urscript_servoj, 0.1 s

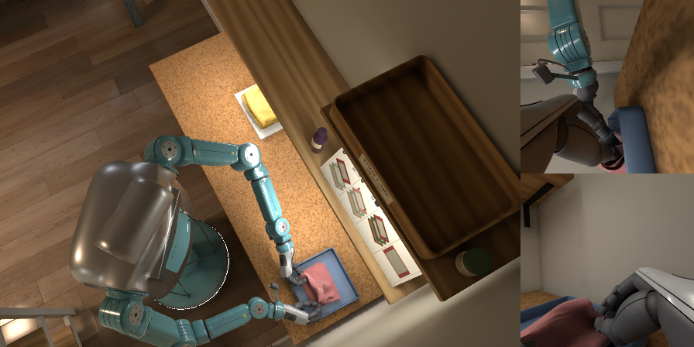R joints 29 15 -41 74 -51 -31 129, 636 -117 38, 67 47 -57, 73 -56 39, 0, tips 16 42 122, 20 56 125, 4 57 124. L joints 61 22 -89 76 -2 -1 7, 570 -30 39, 75 -26 -61, 16 96 -22, 0, tips 12 -40 125, 20 -50 126, 4 -51 126. Torso joints 325. Base. Camera 449 -173 1698, -6 30 -95, 98 18 -1
servoj([0.5004, 0.2626, -0.7198, 1.2967, -0.8832, -0.5351, 2.2564]) # right
rq_move(255) # right
set_thumb([0.016, 0.042, 0.122]) # right
set_index([0.020, 0.056, 0.125]) # right
set_middle([0.004, 0.057, 0.124]) # right
servoj([1.0563, 0.3895, -1.5600, 1.3201, -0.0300, -0.0225, 0.1288]) # left
rq_move(255) # left
set_thumb([0.012, -0.040, 0.125]) # left
set_index([0.020, -0.050, 0.126]) # left
set_middle([0.004, -0.051, 0.126]) # left
set_torso([0.325])
set_base([0.000, 0.000, 0.0000])

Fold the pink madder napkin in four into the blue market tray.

servoj([0.5101, 0.2372, -0.7061, 1.2538, -0.9301, -0.5106, 2.2982]) # right
set_thumb([0.017, 0.050, 0.119]) # right
set_index([0.020, 0.048, 0.122]) # right
set_middle([0.004, 0.055, 0.123]) # right
servoj([1.0543, 0.3887, -1.5526, 1.2971, -0.0374, -0.0031, 0.1206]) # left
set_thumb([0.017, -0.060, 0.117]) # left
set_index([0.020, -0.037, 0.120]) # left
set_middle([0.004, -0.043, 0.122]) # left
set_base([0.000, 0.000, 0.0001])
